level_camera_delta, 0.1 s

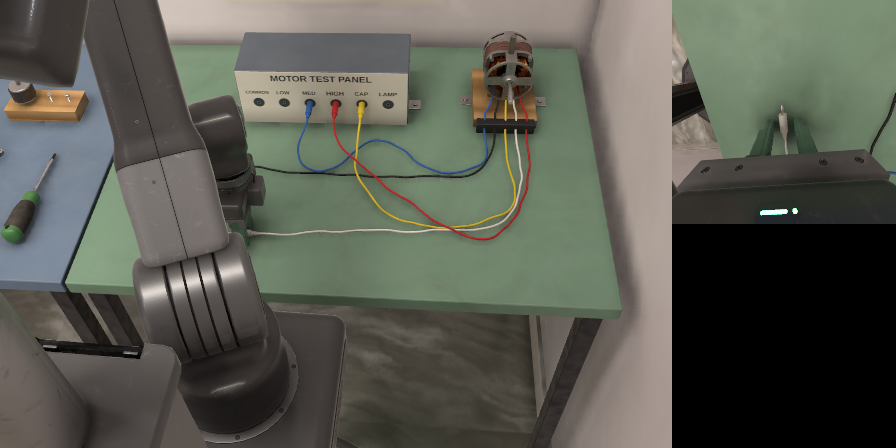R -201 885 715, 0 100 0, 7 0 100, 29. Camera 1699, -5 77 63, 100 6 0

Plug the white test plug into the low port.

R500500500500500500471
